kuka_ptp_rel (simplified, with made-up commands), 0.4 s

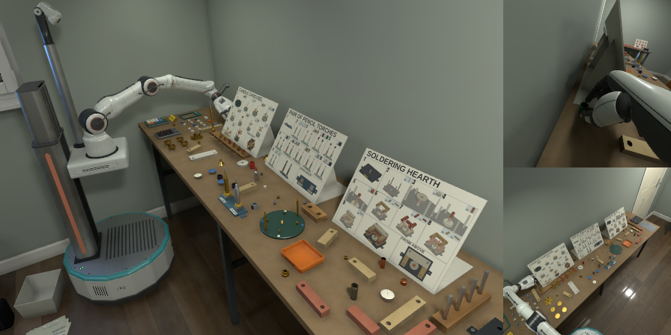R joints -23 66 45 -83 88 108, 877 129 33, 43 -15 -89, 8 -98 20, 4, tips 21 60 176, 23 111 178, 2 60 103, -14 57 93, -30 56 84. Torso joints 457. Base. Camera 356 -1908 827, 24 85 -48, 95 -31 -7

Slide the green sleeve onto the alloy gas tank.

GRIP(1.0)
SET_thumb({thumb_x -0.1, thumb_y 4.3, thumb_z -1.9})
SET_index({index_x 0.5, index_y -1.6, index_z -0.3})
SET_middle({middle_x 0.0, middle_y 0.2, middle_z -2.5})
SET_ring({ring_x 0.1, ring_y -0.2, ring_z -2.7})
SET_little({little_x -0.3, little_y -0.3, little_z -2.5})
